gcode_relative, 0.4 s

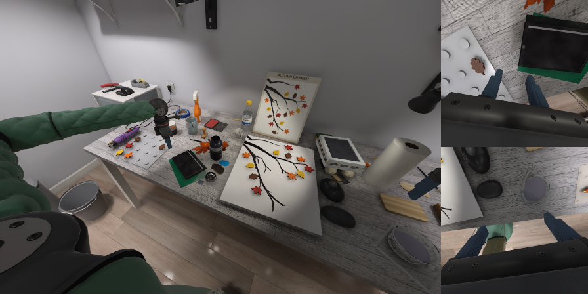R 523 -423 1040, 0 0 -100, 0 -100 0, 110. L 637 524 863, 0 0 -100, -63 -77 0, 46. Base. Head 21 41. Camera 137 30 1396, 71 27 -66, 35 -93 0

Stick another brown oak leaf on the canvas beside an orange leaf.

T1 G91 G1 X0.0 Y0.3 Z0.1
T2 G91 G1 X12.0 Y96.6 Z-7.9 A0.1 B-0.2 C12.1 S45.7
